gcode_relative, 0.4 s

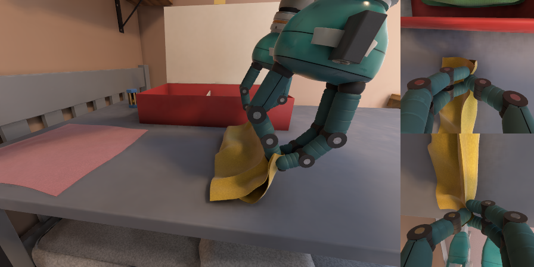R 385 -51 867, 0 24 -97, -2 -97 -24, 0, tips 0 -4 142, 12 6 145, -12 7 145. L 577 -55 868, 9 23 -97, 0 -97 -23, 0, tips 0 4 142, 12 -5 144, -12 -6 144. Base. Head 8 22. Camera 190 13 965, 92 13 -37, 14 -99 0

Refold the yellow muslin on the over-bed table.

T1 G91 G1 X-0.5 Y-21.8 Z-18.1 A-0.9 B-0.1 C0.0 S0.0
T1 M100 (thumb) 0.0 1.1 -0.4
T2 G91 G1 X-0.7 Y-22.3 Z-18.4 A-0.8 B0.3 C0.0 S0.0
